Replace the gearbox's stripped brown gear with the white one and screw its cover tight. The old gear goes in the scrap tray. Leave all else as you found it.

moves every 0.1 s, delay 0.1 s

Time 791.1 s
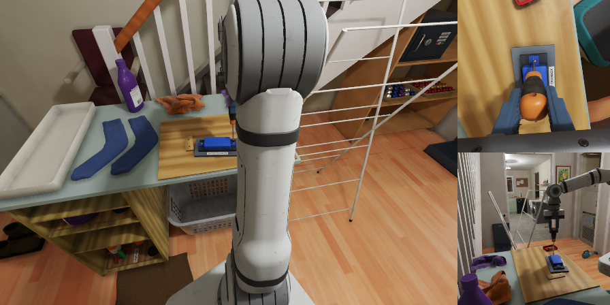C545 R503595399501600501484501401027e512520308

R502502502500554500500
R502502500501555500500
R501502500501555499500
R502502501500555499500
R501502501500555499500
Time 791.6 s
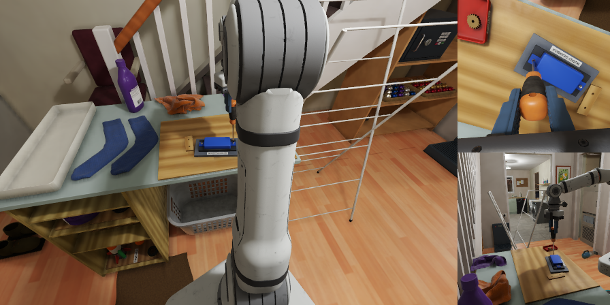C545 R503595399500600501409501458027e512520308

R502502501500555499500
R502502500500554499500
R503502500500554500500
R502501498501555499500
R501501497501555499500
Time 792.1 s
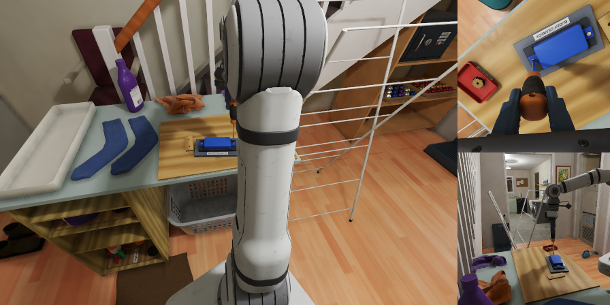C545 R504595399500600500415500553027e512520308

R501501499500555499500
R500501499500554499500
R500501499500554499500
R500501497501551499500
R501501499500533500500
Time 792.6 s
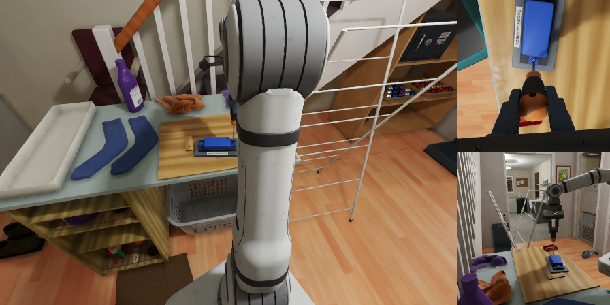C545 R504595398501600501497499600027e512520307

hold
hold
hold
R500497500
R500494499500496500500
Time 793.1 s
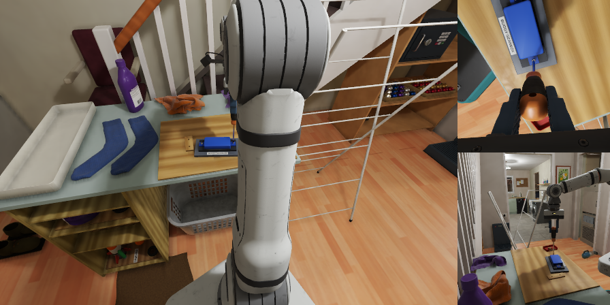C545 R504595398500600500517500599027e512520307

R500494499500478500500
R499497501499458500500
R499499502499448500500
R501500502499446501500
R501499501499446501500
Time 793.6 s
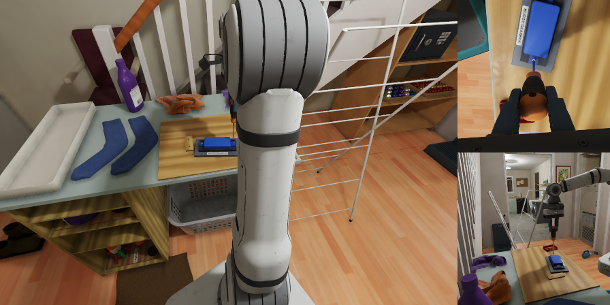C545 R504594399500600500441500581027e512520307

R499500501499446500500
R498500501499446500500
R500500500499446501500
R500500501499446501500
R498500499500446500500
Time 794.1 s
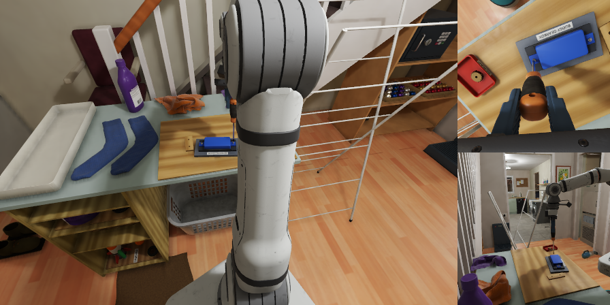C545 R504594399500600500400500506027e512520308

R498500499500446500500
R498499499499446500500
R500500500499446501500
R500500500499445501500
R499499499499445500500
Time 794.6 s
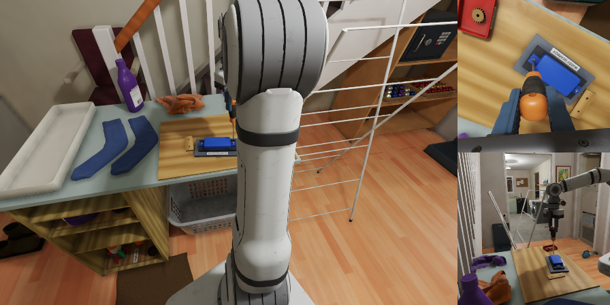C545 R503594399500600500440500420027e512520308

R499499500499446500500
R499500499499446500500
R501500498500446501500
R500500498500446501500
R499500499499446500500
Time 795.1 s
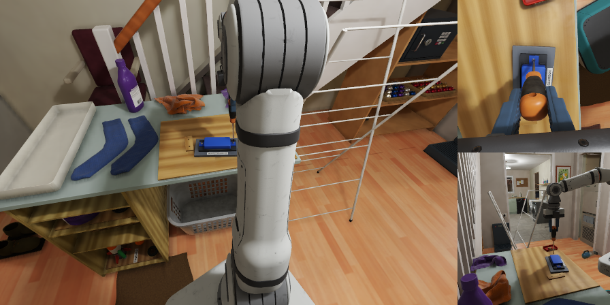C545 R503594398500600500534500406027e512520307

R500500500499446500500
R502499499499446501500
R502499499499446501500
R501500498500449501500
R499505499500467500500
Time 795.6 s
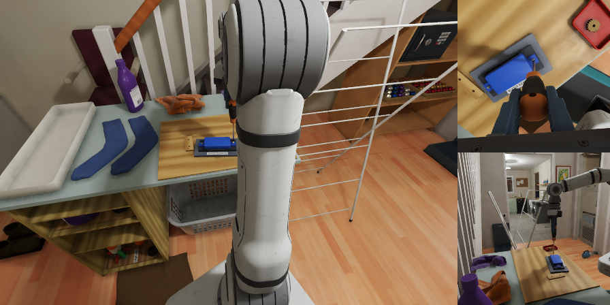C545 R503594398500600500597500475027e512520307

R500508499
R500507501500498500500
hold
hold
R500503500
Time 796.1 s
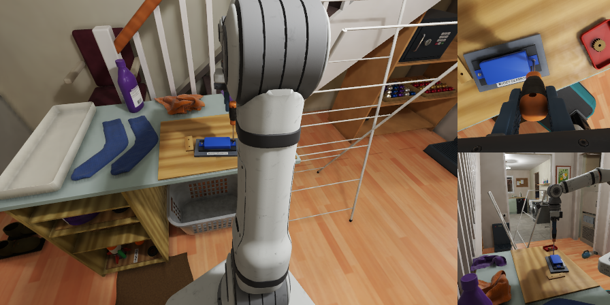C545 R503595398500600500599500486027e512520307

R500503500500504500500
R500503501500522500500
R500503501500542500500
R499503500501553500500
R498503501501555499500
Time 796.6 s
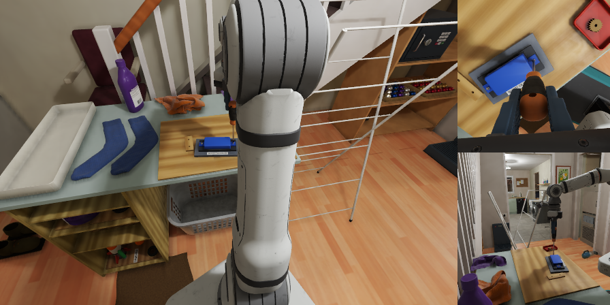C545 R503595398500600500580500440027e512520307

R499503503500555499500
R500503503500555500500
R501503502501556500500
R500503502501556499500
R500503502501555499500
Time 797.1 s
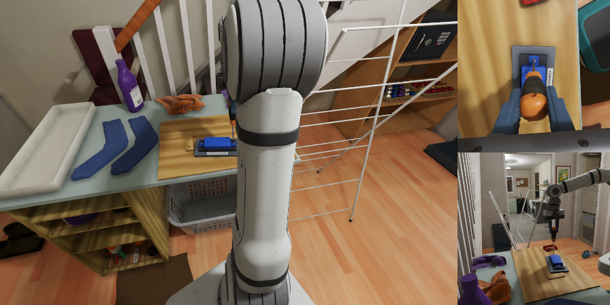C545 R503595399500600500494500400027e512520308

R501503502501555499500
R501503502501555499500
R501503501501555499500
R502503501501555499500
R502503501501556499500
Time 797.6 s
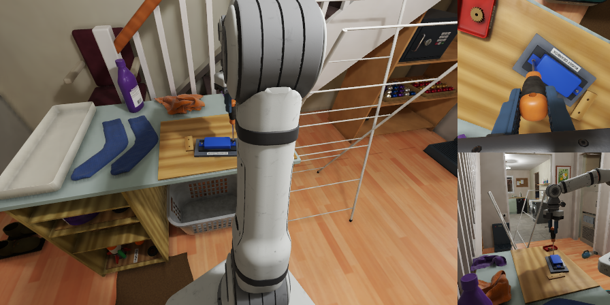C545 R503595399500600500414500449027e512520308

R502503502500556499500
R502502500501555499500
R503502500501555499500
R502502499501556499500
R502502500500556499500
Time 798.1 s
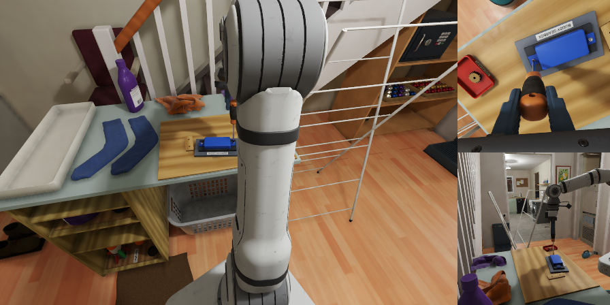C545 R504595399500600500410500544027e512520308

R502502498501555499500
R501502498501555499500
R501502498501555499500
R500502499500555499500
R502502499500552500500
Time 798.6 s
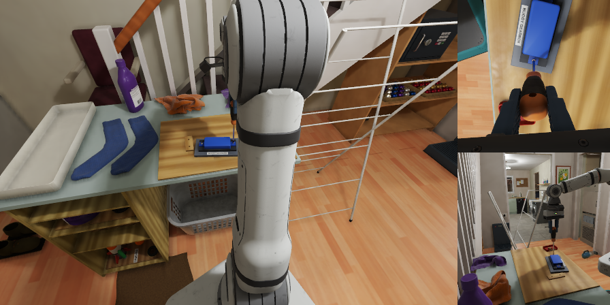C545 R504596399500600500487500599027e512520307

R501502499500534500500
hold
R500502499500503499500
hold
hold
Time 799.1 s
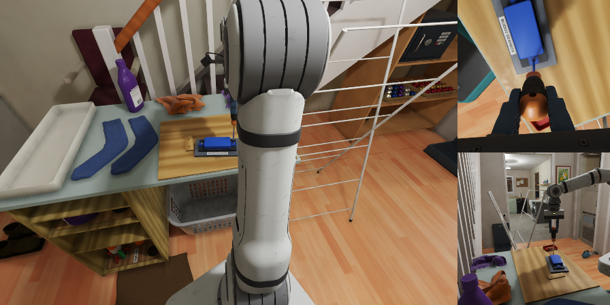C545 R504596398500600501516499599027e512520307

R500498500
R501495500499497500500
R500495500499479500500
R500497500500459500500
R500499501500448500500
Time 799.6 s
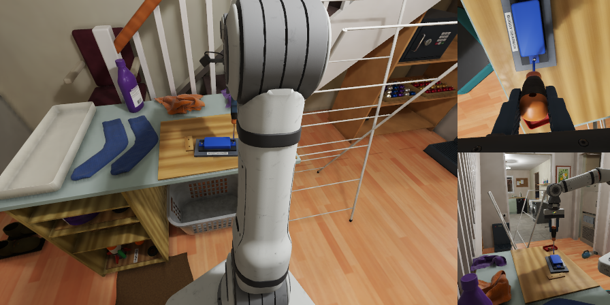C545 R504594398501600500487500599027e512520307

R501499502499446501500
R501500502499446501500
R499500502499446500500
R498500501499446500500
R498500501499446500500
